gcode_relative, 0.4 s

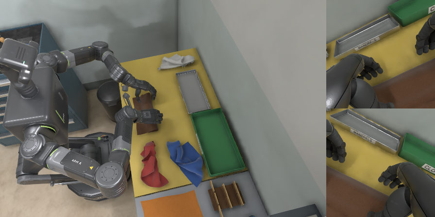R 491 -64 48, 1 26 -97, 100 0 2, 65, tips 15 7 124, 21 86 125, 4 86 125, -12 87 122, -28 88 109. L 492 56 49, 1 -26 -96, -100 0 -1, 64, tips 15 -7 124, 21 -86 125, 4 -87 125, -13 -87 122, -27 -89 109. Base. Camera 488 -621 1037, 7 51 -86, 97 -23 -6

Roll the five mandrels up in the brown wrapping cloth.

T1 G91 G1 X0.1 Y-0.3 Z-9.5 A0.0 B0.0 C0.0 S64.4
T2 G91 G1 X0.2 Y0.1 Z-9.4 A0.0 B0.0 C0.0 S64.1
